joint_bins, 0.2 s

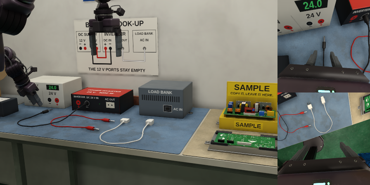R joints -17 136 24 118 -66 38 144, 416 -297 344, 0 0 -100, 0 -100 0, 110. L joints 83 62 -116 111 -36 -32 -58, 498 258 66, 47 -2 -88, -6 -100 -1, 44. Torso joints 806. Base. Camera -481 -1103 468, 78 58 -23, 59 -81 -4

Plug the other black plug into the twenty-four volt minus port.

128 128 128 128 128 128 128 255 128 130 129 130 133 124 125 102 128 128 128 128
